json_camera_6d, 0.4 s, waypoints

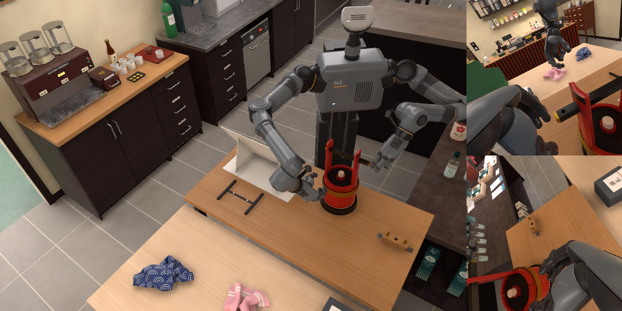R 328 105 1382, 52 -33 79, 46 88 7, 43, tips 17 17 123, 26 76 125, 6 77 125, -13 40 67. L 571 30 1416, -9 62 78, 63 -57 53, 32, tips 17 -23 123, 26 -71 125, 6 -71 124, -13 -40 67. Base. Camera 1361, -12 -72 -68
{"right": {"position": [0.328, 0.105, 1.382], "rotation": [0.718, -0.328, -0.614, 0.463, 0.884, 0.070], "gripper": 0.043, "thumb": [0.017, 0.017, 0.123], "index": [0.026, 0.076, 0.125], "middle": [0.006, 0.077, 0.125], "ring": [-0.013, 0.040, 0.067]}, "left": {"position": [0.571, 0.030, 1.416], "rotation": [-0.774, -0.537, 0.336, 0.626, -0.570, 0.532], "gripper": 0.032, "thumb": [0.017, -0.023, 0.123], "index": [0.026, -0.071, 0.125], "middle": [0.006, -0.071, 0.124], "ring": [-0.013, -0.040, 0.067]}, "base": [0.000, 0.000, 0.000]}

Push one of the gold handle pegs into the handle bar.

{"right": {"position": [0.329, 0.105, 1.382], "rotation": [0.718, -0.328, -0.613, 0.463, 0.884, 0.069], "gripper": 0.043, "thumb": [0.017, 0.017, 0.123], "index": [0.026, 0.076, 0.125], "middle": [0.006, 0.076, 0.125], "ring": [-0.013, 0.040, 0.067]}, "left": {"position": [0.568, 0.021, 1.427], "rotation": [-0.774, -0.536, 0.336, 0.626, -0.572, 0.531], "gripper": 0.032, "thumb": [0.017, -0.023, 0.123], "index": [0.026, -0.072, 0.125], "middle": [0.006, -0.071, 0.124], "ring": [-0.013, -0.040, 0.066]}, "base": [0.000, 0.000, 0.000]}
